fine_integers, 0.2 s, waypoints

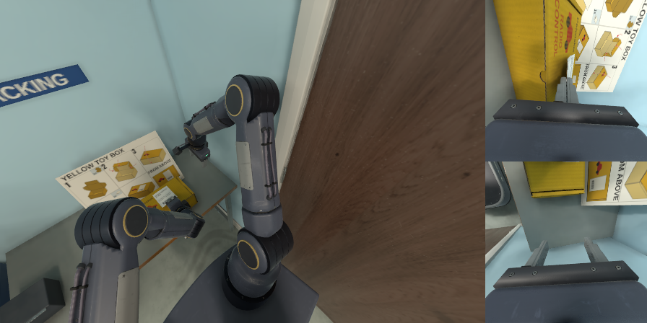R 517 -355 223, 26 -2 -97, 96 -8 26, 72. L 511 -156 116, 91 -8 -41, 41 -3 91, 0. Base. Camera 22 -64 826, 41 -51 -75, -78 -62 0
51701,-35485,22298,21630,19828,2636,7165,51059,-15596,11646,15604,14343,9274,0,0,0,0

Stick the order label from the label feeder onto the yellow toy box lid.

51689,-35463,22306,21626,19825,2627,7165,50827,-15649,10814,15974,14646,9028,1400,-12,-12,0
